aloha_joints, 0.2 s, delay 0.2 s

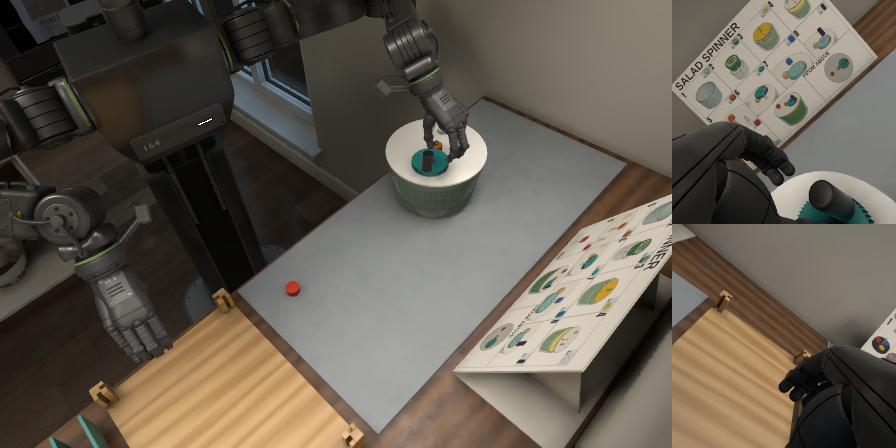R joints 127 51 -125 120 71 -61 74, 513 -189 195, 0 0 -100, 100 0 0, 59, tips 13 3 105, 18 75 106, 3 75 105, -10 76 102, -24 78 91. L joints 119 88 -111 120 68 -69 47, 467 394 186, 0 0 -100, -98 -19 0, 37, tips 13 -15 105, 20 -64 106, 6 -64 105, -8 -34 55, -18 -33 50. Torso joints 741. Base. Camera 968 -89 804, -58 28 -77, 53 84 -10
[2.080, 1.543, -1.946, 2.101, 1.193, -1.211, 0.812, 0.46, 0.013, -0.015, 0.105, 0.020, -0.064, 0.106, 0.006, -0.064, 0.105, -0.008, -0.034, 0.055, -0.018, -0.033, 0.050, 2.220, 0.892, -2.175, 2.100, 1.238, -1.060, 1.296, 0.73, 0.013, 0.003, 0.105, 0.018, 0.075, 0.106, 0.003, 0.075, 0.105, -0.010, 0.076, 0.102, -0.024, 0.078, 0.091, 0.741, 0.000, 0.000, 0.000]

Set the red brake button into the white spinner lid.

[2.098, 1.515, -1.918, 2.119, 1.215, -1.258, 0.842, 0.62, 0.013, -0.008, 0.105, 0.020, -0.071, 0.106, 0.006, -0.070, 0.105, -0.009, -0.034, 0.055, -0.018, -0.033, 0.050, 2.220, 0.892, -2.176, 2.100, 1.237, -1.060, 1.297, 0.74, 0.013, 0.003, 0.105, 0.018, 0.075, 0.106, 0.003, 0.076, 0.105, -0.010, 0.076, 0.102, -0.024, 0.078, 0.091, 0.742, 0.000, 0.000, 0.000]
